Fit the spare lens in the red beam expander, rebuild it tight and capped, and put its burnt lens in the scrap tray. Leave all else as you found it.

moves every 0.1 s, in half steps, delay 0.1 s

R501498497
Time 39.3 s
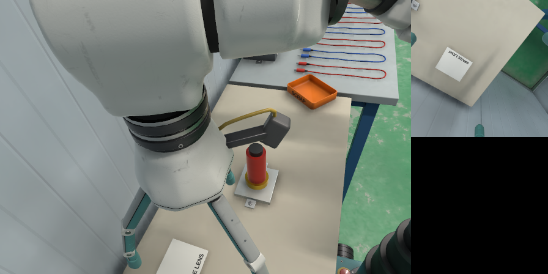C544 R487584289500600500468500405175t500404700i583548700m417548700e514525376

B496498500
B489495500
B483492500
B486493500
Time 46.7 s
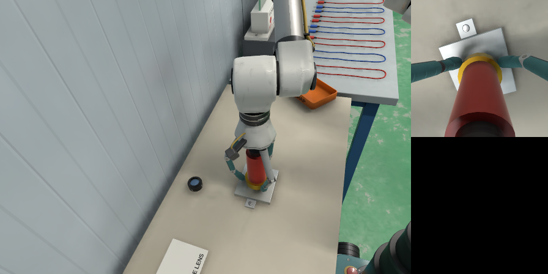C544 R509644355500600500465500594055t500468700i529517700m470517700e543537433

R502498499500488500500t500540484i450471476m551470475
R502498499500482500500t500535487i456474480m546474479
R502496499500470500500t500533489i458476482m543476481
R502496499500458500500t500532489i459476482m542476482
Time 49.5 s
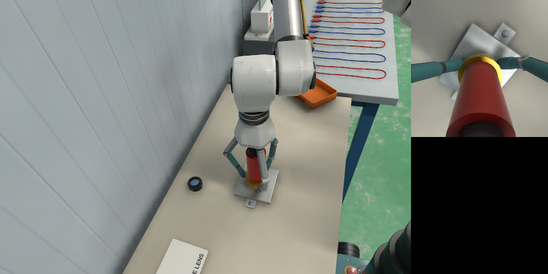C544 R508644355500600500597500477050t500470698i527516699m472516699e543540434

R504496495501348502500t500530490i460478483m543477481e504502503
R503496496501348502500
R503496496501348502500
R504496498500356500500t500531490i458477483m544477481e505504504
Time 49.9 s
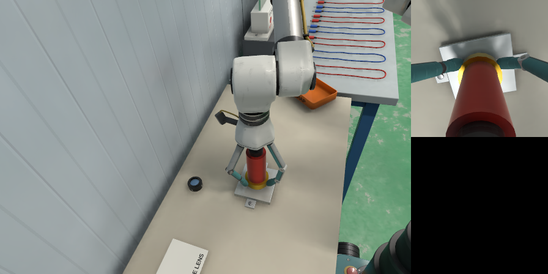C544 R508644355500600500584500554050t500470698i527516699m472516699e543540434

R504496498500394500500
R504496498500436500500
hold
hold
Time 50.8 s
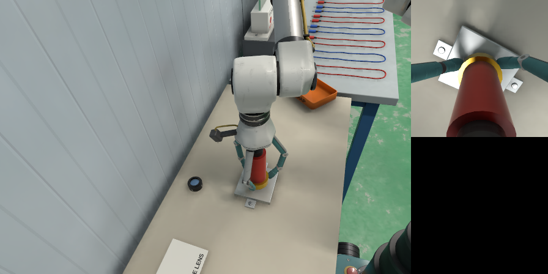C544 R508644355500600500541500591050t500470698i527516699m473516699e543540434

R502496499500506500500t500499500i501501500m499501500
R502498499500514500500t500499500i501501500m499501500
R502498499500528500500t500499500i501502500m499501500
R501498497500562500500t500497500i503503500m497502500e503496501
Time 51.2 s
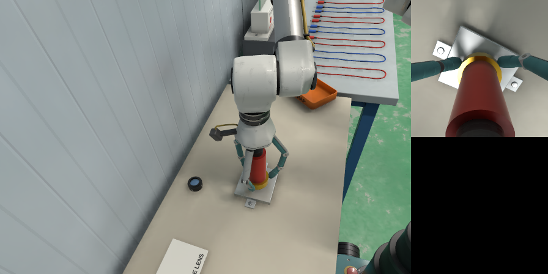C544 R509644355500600500544500590055t500467698i529517699m470517699e543540434

R501498497500598500500t500495500i503502500
R501498497500626500500t500495501m497501500
R503498496500640500500t500498501
R503498496500646500500e504496503
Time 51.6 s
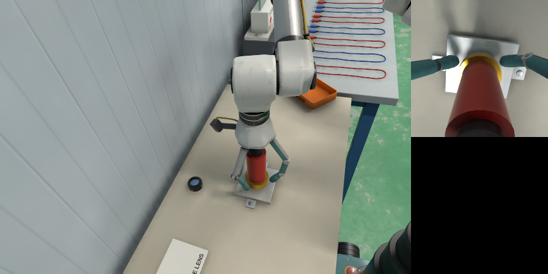C544 R508644355500600500577500564063t500462699i532519699m468519699e543540434

R503498496500648500500
R501498497500648500500i501500500
R501498497500648500500
R502498499500648500500e504500503
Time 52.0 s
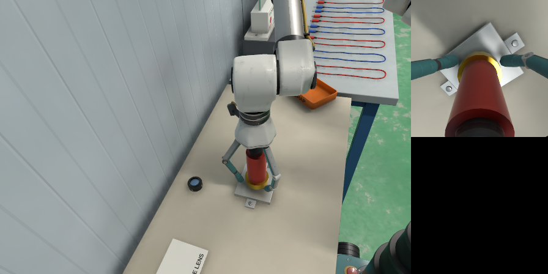C544 R509644355500600500600500502063t500462699i532519699m467519699e543540434

R502498499500650500500
R501498497502650499500e500496500
R501498497502648499500
R501498497500648500500e502496499
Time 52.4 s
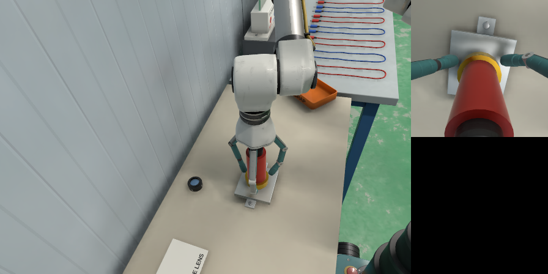C544 R509644355500600500565500424064t500462699i533519699m467519699e544540434

R501500497500648500500
R502500499500648500500
R501498497500648500500e504498503
R501496497500648500500
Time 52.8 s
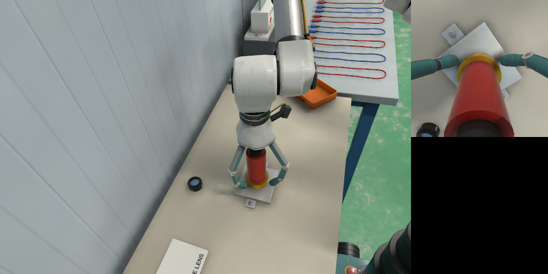C544 R509644355500600500503500400064t500462699i533519699m467519699e543539433

R501498497500650500500e503496501
R501498497500650500500
R501498497500650500500e503496501
R503498496500648500500
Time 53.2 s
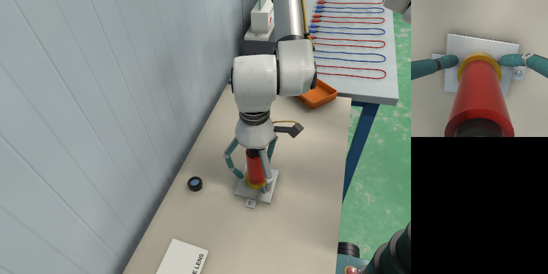C544 R509644355500600500431500427064t500462699i533519699m467519699e543538433

R501498497500648500500e503496501
R501498497500648500500
R501498497500648500500e504498503
R504498498500648500500
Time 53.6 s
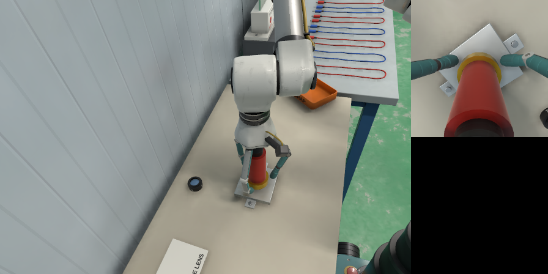C544 R508644355500600500400500507064t500462699i533519699m467519699e543538433

R502498499500648500500e505494502
R502498499500650500500
R501498497500642500500
R501498497500606500500
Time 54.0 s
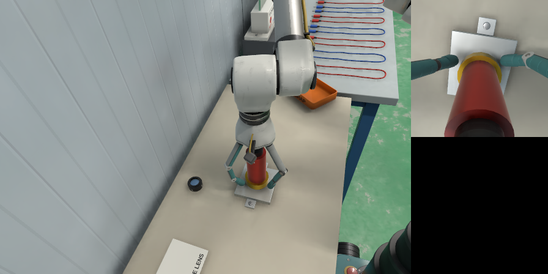C544 R509644355500600500434500575064t500462699i533519699m467519699e543537433

hold
hold
hold
hold
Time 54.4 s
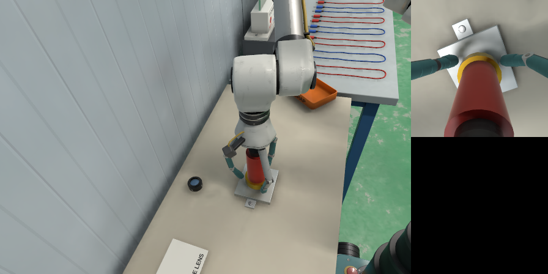C544 R509644355500600500474500597064t500462699i533519699m467519699e543537433

hold
Rt500503500i498499500m502499500
Rt500505500i496498500m504498500
R501498497500496500500t500505500
R501498497500494500500t500505500i496498500m504498500
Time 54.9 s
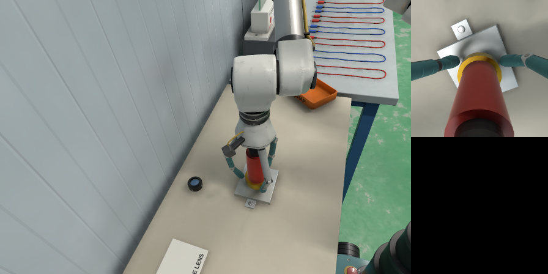C544 R509644355500600500475500597061t500463699i532518699m468519699e543537433

R501498497500486500500t500505500i496498500m504498500
R502498499501472502500t500501500i500500501m500500501
R502498499501438502500t500516496i481488495m520489495e503498501
R502498499501402502500t500531490i462477485m539478485
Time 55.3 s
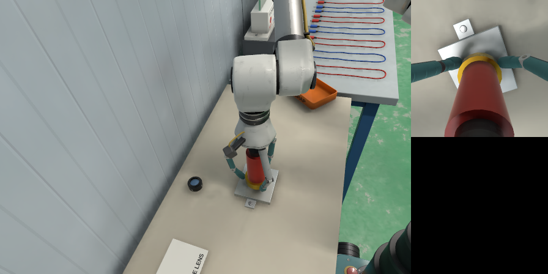C544 R509644355500600499471501596054t500467700i529517699m470517699e543537433

R501498497502374499500t500541484i452471476m549472476
R501498497502360499500t500538486i455474479m545474479e502502504
R501496497502354499500t500535488i457475481m543475481
R500496500500352500500t500533489i458475482m542475482
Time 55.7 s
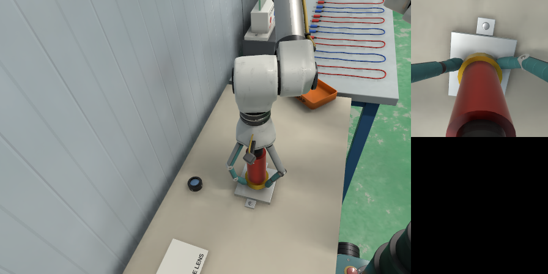C544 R509644355500600500423500564050t500470698i527516699m473516699e543538433

R500496500500352500500e506502506
R499496498500352500500i459475482
R501496497500352500500
R501496497500352500500e502506504
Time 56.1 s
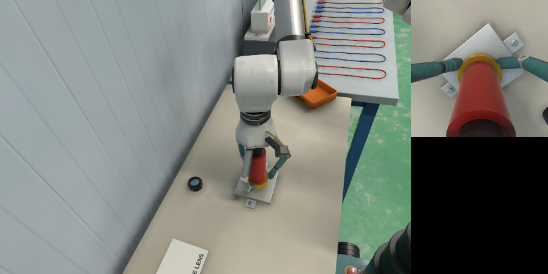C544 R509644355500600500400500501050t500470698i527516699m473516699e543538433

R501496497500352500500
R501496497500352500500
R500496496502352499500e501500502
R500496496502352499500
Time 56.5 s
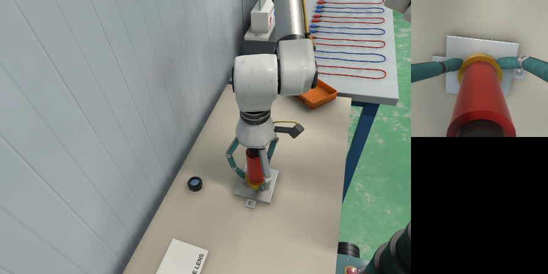C544 R509644355500600500428500430050t500470698i527516699m473516699e544539434

R500496496502350499500e500498500
R500496496500350500500
R503496496500350500500e504498503
R503496496501352502500
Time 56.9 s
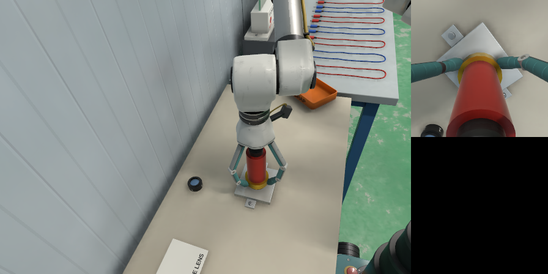C544 R509644355500600500508500400050t500470698i527516699m473516699e543539434

R503496496501352502500
R503496496501352502500e504502503
R503496496500352500500
R503496496500352500500
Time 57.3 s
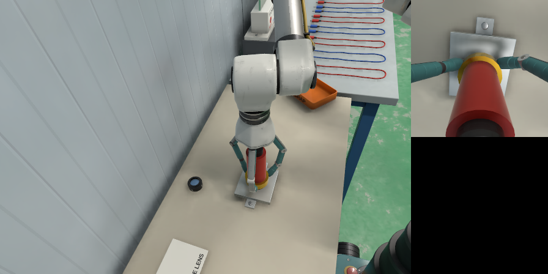C544 R508644355500600500576500435050t500470698i527516699m473516699e544539434

R503496496500352500500e505502504
R503496496501352502500
R503496496501352502500
R503496496501350502500e503506505
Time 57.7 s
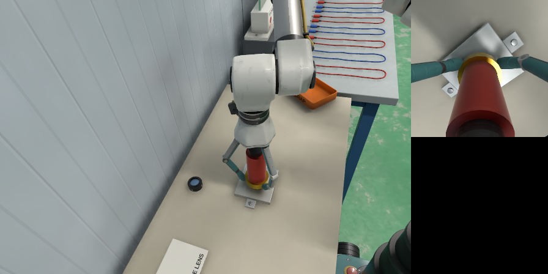C544 R508644355500600500600500507050t500470698i527516699m473516699e543540434

R504496498500350500500
R504496498500358500500
R504498498500396500500e504500503
R504498498500438500500
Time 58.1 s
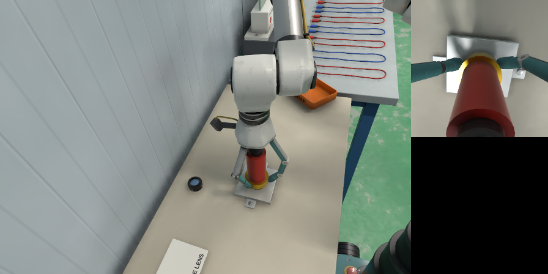C544 R508643355500600500572500569050t500470698i527516699m473516699e543540434

hold
hold
hold
hold
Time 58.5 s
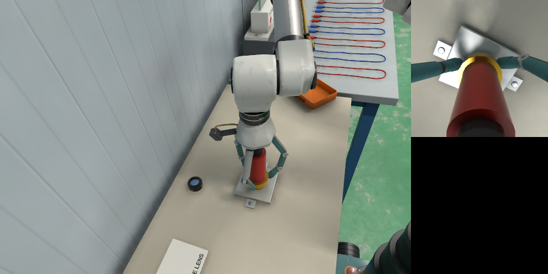C544 R508643355500600500543500590050t500470698i527516699m473516699e543540434

Rt500525493i467481488m532481488
R502496499500502500500t500508498i489493497m511493497
R502496499500504500500t500499500i501500500m499500500
R502498499500506500500t500499500i501501500m499501500
R502498499500514500500t500499500i501501500m499501500
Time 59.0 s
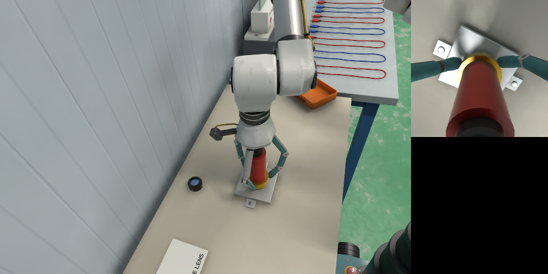C544 R509643355500600500543500590054t500467699i529516699m471517699e543540434

R501498497500528500500t500499500i501501500m498501500
R501498497500564500500t500497500i503502500m497502500
R501498497500602500500
R501498497500632500500m498501500e505498504
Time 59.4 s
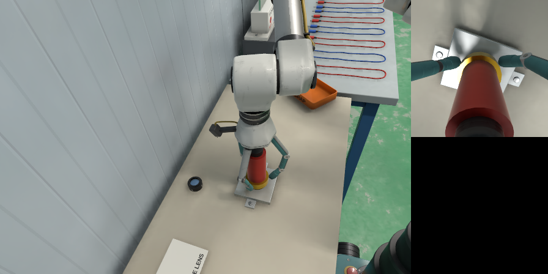C544 R509643355500600500555500584058t500465699i531517699m470518699e543540434

R501498497500646500500t500499500
R501498497500652500500t500499500m499500500
R503498496500654500500t500498501m499500500e503498501
R501498497500654500500
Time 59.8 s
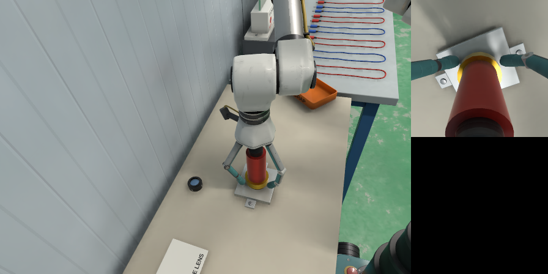C544 R509643355500600500596500527062t500463699i533519699m468519699e544540434

R501498497500656500500
R501498497502656499500e501498502
R502498499502656499500
R502498499502654499500e502492499
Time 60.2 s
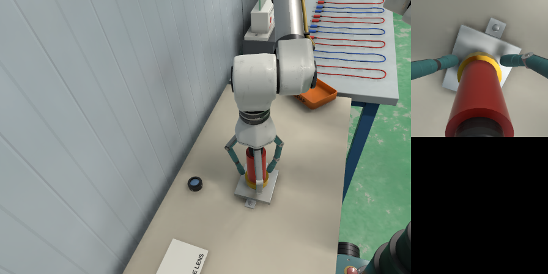C544 R509643355500600500580500440063t500461700i533519699m467519699e544540434

R503498496500654500500
R501498497500656500500
R501498497500656500500e504498503
R501498497500656500500
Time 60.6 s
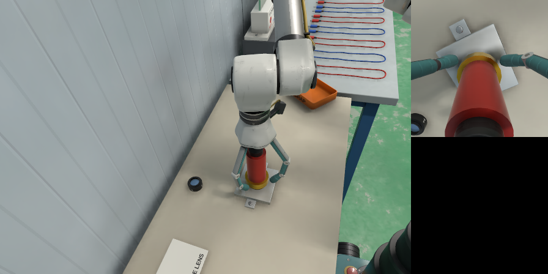C544 R509643355500600500521500402063t500461700i533519699m467519699e543539434

R501498497500654500500e504490500
R501498497500654500500
R502498499500656500500
R501496497500656500500
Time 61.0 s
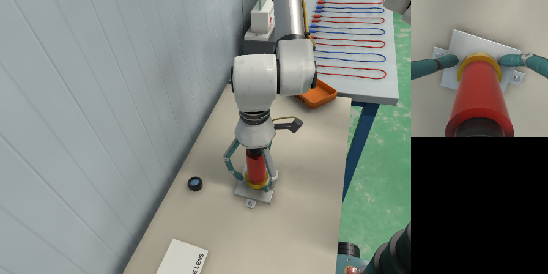C544 R509643355500600500435500424063t500461700i533519699m467519699e543538433

R501496497500656500500e503496501
R501498497500654500500
R501498497500654500500
R501500497500656500500e503496501
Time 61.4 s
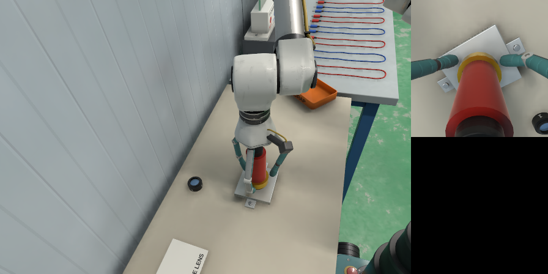C544 R509643355500600500400500496063t500461700i533519699m467519699e543537433

R502498499500656500500
R501498497500656500500
R503498496500648500500
R503498496500610500500
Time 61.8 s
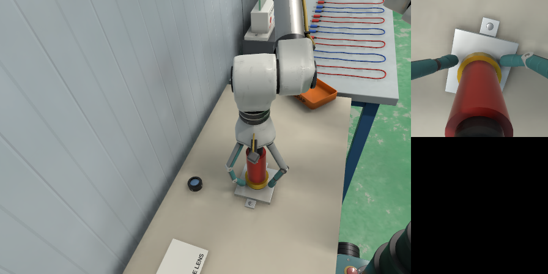C544 R509643355500600500429500570063t500461700i533519699m467519699e543537433

Re503496501
hold
hold
hold
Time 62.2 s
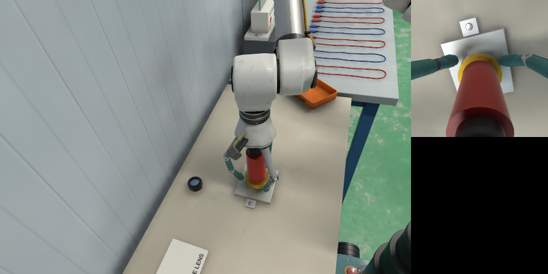C544 R509643355500600500460500591063t500461700i533519699m467519699e543536432

hold
Rt500503500i498499500m502499500
R502498499500498500500t500505500i496498500m504498500
R502498499500496500500t500505500
R502498499500494500500t500505500i496498500m504497500
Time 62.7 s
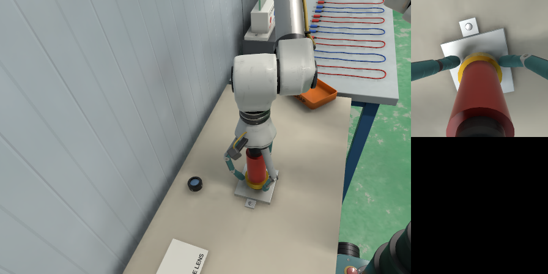C544 R509643355500600500460500591057t500465700i530517699m470518699e543536432

R501500497500486500500t500505500i496498500m504497500
R501500497500472500500t500501500i501500500
R501498497500436500500t500515496i481489495m519489495
R501498497501398502500t500530490i463478486m537479486e502506504
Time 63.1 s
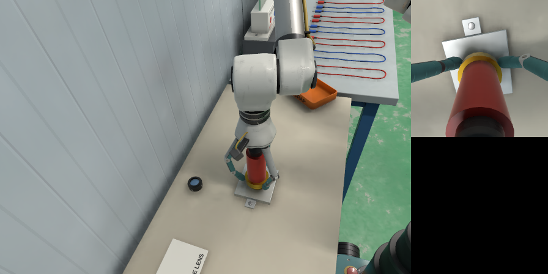C544 R509643355500600500454500589054t500467700i529517699m471516700e544536433

R501498497501368502500t500539486i452472478m548474478
R501498497501354502500t500536488i456473480m546476480
R500496500500348500500t500533488i459473481m544477481e505502504
R499496498500346500500t500531490i461474483m542478483
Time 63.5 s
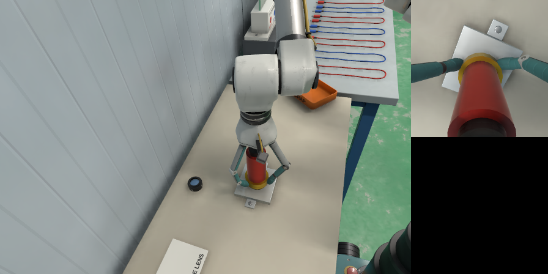C544 R509643355500600500408500539049t500470698i527517699m472516699e543537433

R499496498500346500500t500530490i462475483m540479483
R499496498500346500500i461476483e504502503
R498496496500346500500
R500496496502344499500
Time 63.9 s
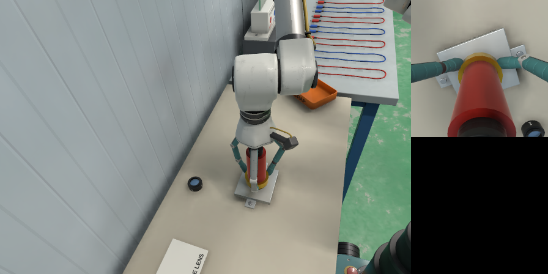C544 R509643355500600500408500460050t500470698i527516699m473516699e544538433

R500496496502344499500t500531490i460475483m541478483e500506504
R500496496500344500500
R502496495500344500500e503504505
R503496496500346500500
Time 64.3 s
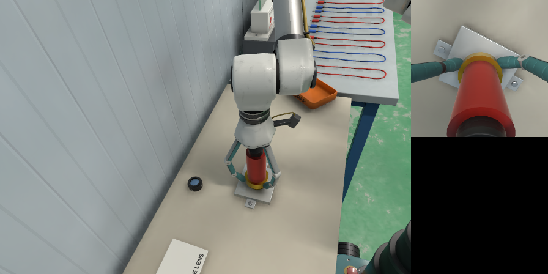C544 R509643355500600500466500406050t500470698i528516699m473516699e543538433

R503496496501346502500e504500503
R503496496501346502500
R503496496501344502500
R503496496502344499500e502502504
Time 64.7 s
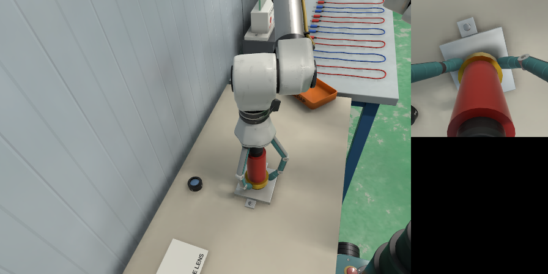C544 R508643355500600500545500411050t500470698i527516699m473516699e544539434

R503496496502344499500m542479483
R503496496502344499500
R504496498500344500500e506504506
R504496498500344500500
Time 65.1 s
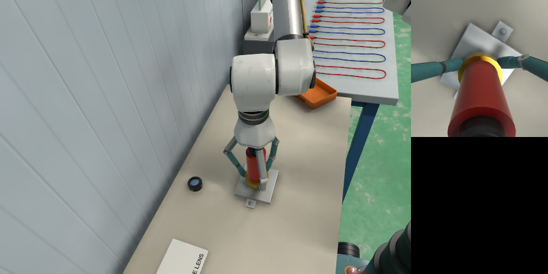C544 R508643355500600500596500472050t500470698i528516699m473516699e543540434

R504496498500346500500e506500506
R504496498501346502500
R504496498500346500500e506500506
R502496499500352500500
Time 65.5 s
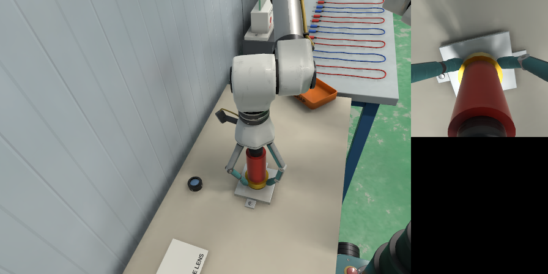C544 R508643355500600500586500551050t500470698i528516699m473516699e543540434

R502496499500390500500
R502496499500434500500
hold
hold
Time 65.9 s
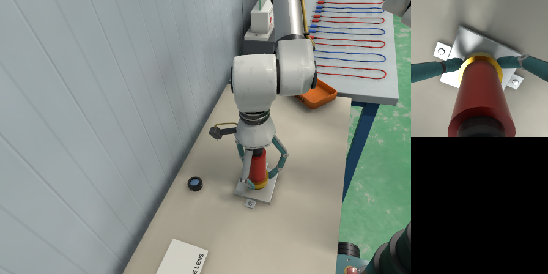C544 R509643355500600500545500589050t500470698i528516699m473516699e543540434

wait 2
Rt500523494i469481489m532484489
R502498499500502500500t500508498i489493497m511495497
R502498499500504500500t500499500i501500500m499500500
R502498499500506500500t500499500i501501500m499501500
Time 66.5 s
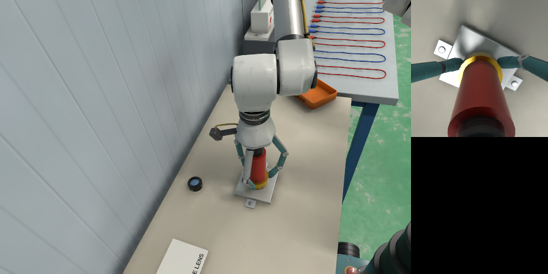C544 R509643355500600500543500590050t500470698i528516699m473516699e543541434

R502498499500514500500t500499500i501501500m499501500
R502498499500528500500t500499500i501501500m499501500
R502498499500564500500t500496500i503502500m496502500e504496503
R501498497500602500500t500495500i503502500
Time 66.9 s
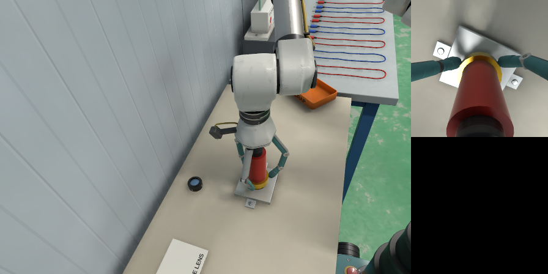C544 R509643355500600500547500588055t500467699i530517699m471517699e543541434

R501498497500634500500
R501498497500648500500t500498500e504498503
R501498497501654502500t500500501
R501498497501656502500e503494501
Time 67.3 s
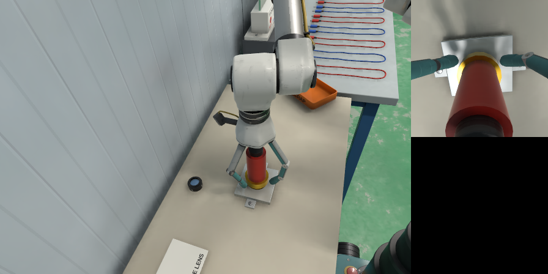C544 R509643355500600500584500554063t500462699i533519699m468519699e544540434

R503498496500656500500
R501498497500658500500e503496501
R501498497500658500500
R501498497500658500500e503496501
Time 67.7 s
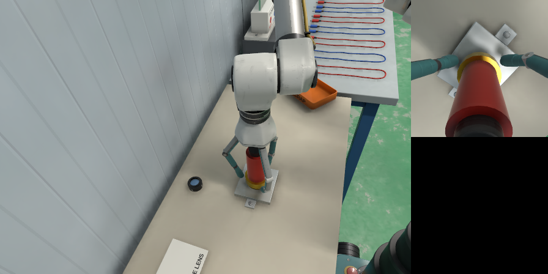C544 R509643355500600500597500475063t500462700i533519699m467519699e544540434

R501498497500656500500
R501498497500656500500e503496501
R502498499500656500500
R501498497500658500500e503496501
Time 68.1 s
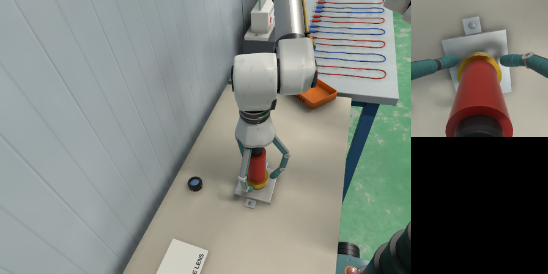C544 R509643355500600500547500412063t500462700i533519699m467519699e544539434

R501498497500658500500
R501498497500658500500e503494501
R501498497500658500500
R503498496500656500500e503494501
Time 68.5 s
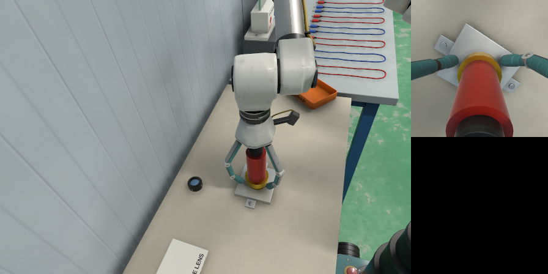C544 R508643355500600500457500410063t500462700i533519699m467519699e544538433

R503498496500656500500
R502498499500656500500e504498503
R502498499500658500500
R501498497500658500500e504496503
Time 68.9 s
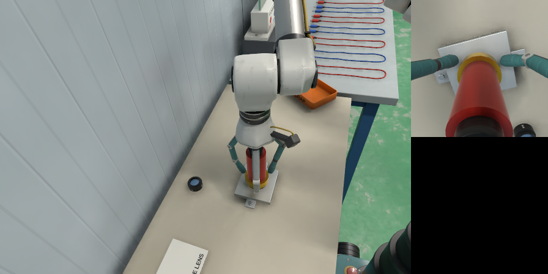C544 R509643355500600500404500470063t500462700i533519699m467519699e543537433

R501498497500658500500
R501498497500658500500e504490500
R501498497500656500500
R501498497501650502500
